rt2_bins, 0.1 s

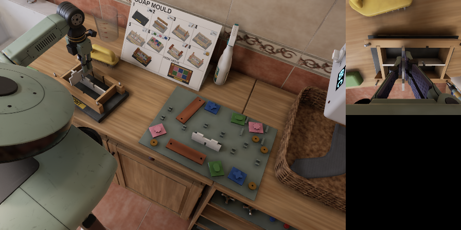R 542 325 110, 0 0 -100, -2 -100 0, 5. Base. Camera 71 -371 911, 50 27 -82, 56 -82 7

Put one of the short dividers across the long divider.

0 128 128 126 128 128 128 255 128 128 128
